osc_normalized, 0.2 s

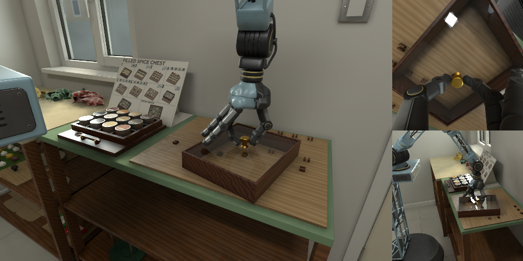R 655 -167 88, -1 1 -100, -70 71 1, 25, tips 0 -27 176, 30 119 162, 0 21 178, -30 119 162. Base. Camera 94 -457 381, 69 60 -40, 66 -76 0

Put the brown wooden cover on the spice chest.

[-0.001, 0.001, 0.022, 0.000, 0.000, 0.000, 0.92, 0.000, 0.134, -0.053, 0.000, -0.032, 0.032, 0.000, -0.170, -0.089, 0.000, -0.032, 0.032, 0.000, 0.000, 0.000]
